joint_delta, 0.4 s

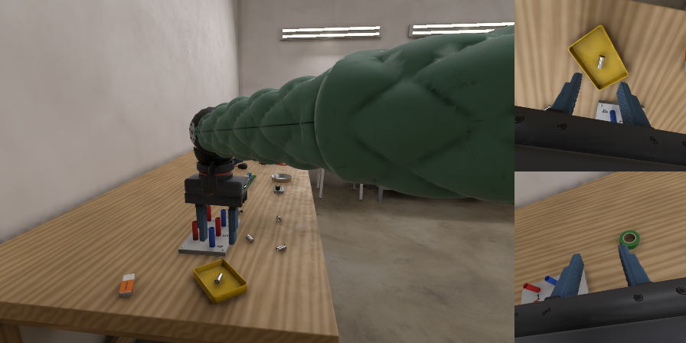R joints -25 112 14 111 38 -43 -94, 816 -631 184, 82 -29 -50, -34 -94 0, 50. L joints 101 -3 -102 64 -75 83 -40, 850 -266 108, 0 0 -100, 97 -26 0, 50. Torso joints 572. Camera 802 252 371, -6 -97 -25, -100 6 0

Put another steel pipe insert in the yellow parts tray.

L504499504497503507499500
